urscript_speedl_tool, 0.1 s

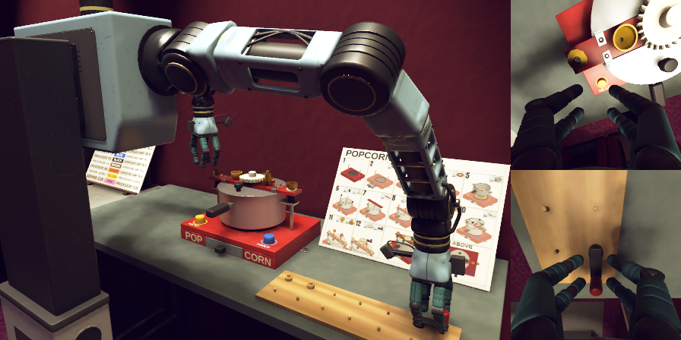R 325 439 610, 8 99 -6, 58 0 81, 30, tips 19 -23 131, 19 22 131, -19 23 131, -19 -23 131. L -153 249 1092, 0 100 0, 51 0 -86, 33, tips 18 25 131, 19 -25 131, -19 -25 131, -19 25 131. Base. Camera 1301, 0 25 97, 100 1 0

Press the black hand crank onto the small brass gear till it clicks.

speedl(in_tool([0.000, 0.000, 0.000, 0.00, 0.01, -0.04]), a=5) # right
rq_move(195) # right
set_thumb([0.000, 0.055, 0.000]) # right
set_index([0.000, -0.054, -0.009]) # right
set_middle([0.000, -0.055, 0.000]) # right
set_ring([0.000, 0.051, 0.006]) # right
speedl(in_tool([0.000, 0.000, 0.000, 0.00, 0.00, 0.00]), a=5) # left
rq_move(179) # left
set_thumb([0.000, 0.000, 0.000]) # left
set_index([0.000, 0.000, 0.000]) # left
set_middle([0.000, 0.000, 0.000]) # left
set_ring([0.000, 0.000, 0.000]) # left
set_base([0.000, 0.000, 0.00])
